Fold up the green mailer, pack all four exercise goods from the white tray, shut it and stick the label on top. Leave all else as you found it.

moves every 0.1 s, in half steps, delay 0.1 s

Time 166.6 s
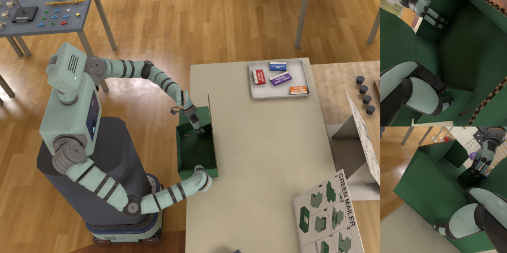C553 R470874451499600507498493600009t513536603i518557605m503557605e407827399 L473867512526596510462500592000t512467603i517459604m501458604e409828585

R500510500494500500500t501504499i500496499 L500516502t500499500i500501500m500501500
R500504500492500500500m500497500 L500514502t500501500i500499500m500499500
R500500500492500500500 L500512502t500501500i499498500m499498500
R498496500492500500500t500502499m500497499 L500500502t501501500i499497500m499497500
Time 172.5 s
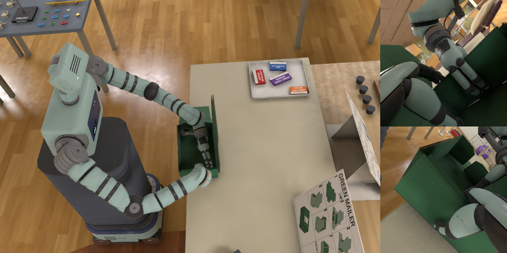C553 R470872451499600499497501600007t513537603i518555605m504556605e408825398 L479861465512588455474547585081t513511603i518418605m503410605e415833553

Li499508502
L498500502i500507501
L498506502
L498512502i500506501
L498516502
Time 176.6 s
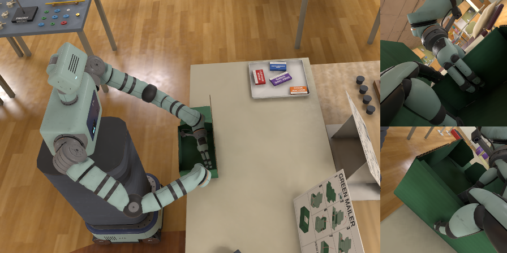C553 R469872451500600499497501600006t513537604i518555605m504555605e408825398 L478863465514586451476551582081t512511603i517415605m503409605e412836552

hold
Lm502525501
hold
hold
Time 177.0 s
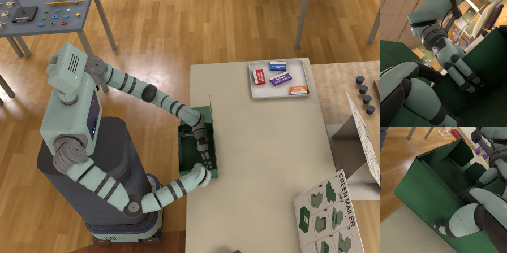C553 R469872451500600499497501600006t513536604i518555605m504555605e408825398 L478863465514586451476551582081t512511603i517415605m503409605e412836552

Lm502526501
hold
Lm502526500
Li497511502
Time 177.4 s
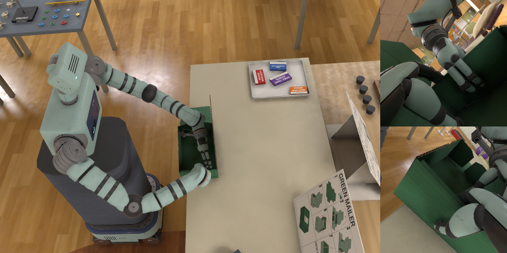C553 R469872451500600499497501600006t513537604i518555605m504555605e408825398 L478863465514586451476551582081t512511603i517415605m503410605e413836552

hold
hold
hold
hold
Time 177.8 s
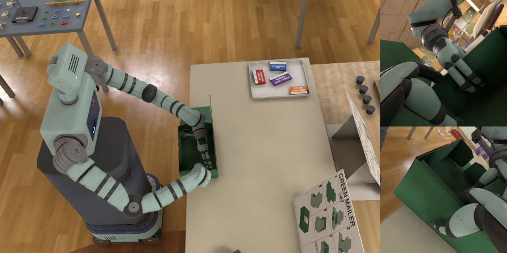C553 R469872451500600499497501600006t513537603i518555605m504555605e408825398 L478863465514586451476551582081t512511603i518415605m503410605e413836552

hold
Rt502507497
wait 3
R500498500
Lm502526500
hold
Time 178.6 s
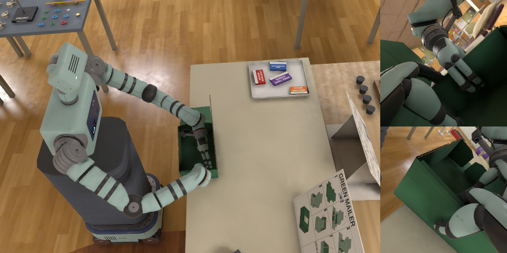C553 R469872451500600499497501600006t513537603i518555605m504555605e408825398 L478863465513586451476551582081t512511603i518415605m503410605e413835552

hold
L502524500t500498501m501523500
Rt501503499i500499500m500499500 L500516502t500489501i499503501m500507501
Rt500499500i500501500m500501500 L498506504t500484501i500501500m500502500
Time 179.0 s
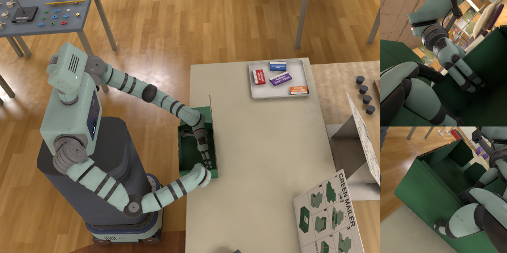C553 R469872451500600499497501600006t513537603i518555605m504555605e408825398 L478863465513586451476551582081t512511603i518416605m504410605e413835552

L498496504t500488501i501500500m500501500
R500498500t500498500i500502500m500502500 L496484504t500489500i501500500m500501501
R498498500t500498500i500502500m500502500 L494476506t500498500i500503501m500503501
Rt500496500i500504500m500504500 L494470506t500493500i499507501m500504501
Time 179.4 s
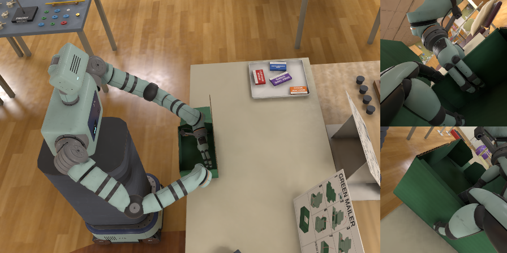C553 R470872451499600499498501600009t513535603i518557605m504557605e408825398 L478862466512588454474547584071t513496605i518415605m504411605e414834554

Rt500484501i500509500m500509500 L494470506t500493500i499509501m500506500
R498494502t500479501i500514500m500513500 L492472512502500500500t500495500i500502500m500503500
R498476508494504500500t500481501i500510500m500509500 L487470542512502504500i500504499m500507500
R498454514490506498500i500504500m500504500 L482468576522502507500i500507499m500511500
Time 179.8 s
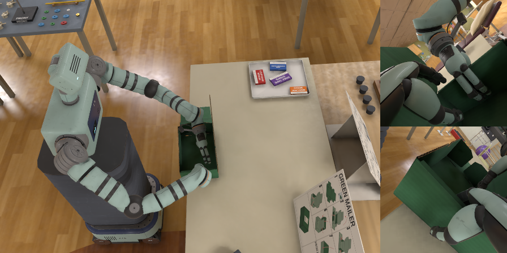C553 R470872451500600499498501600029t513523604i518565605m504565605e408825398 L477856468512589456474546585057t513489605i517423606m504415606e415832558

R498432510496506498500i500499500m500498500 L478466593526504507500i500508499m500511500
R498418506506504500500i500497500 L476466595526504507500i500508500m500511500
R498422516508506502500 L476472595524504507500i500504500m500505500
R499432532508508502500 L478478595522504507500i500503500m500505500
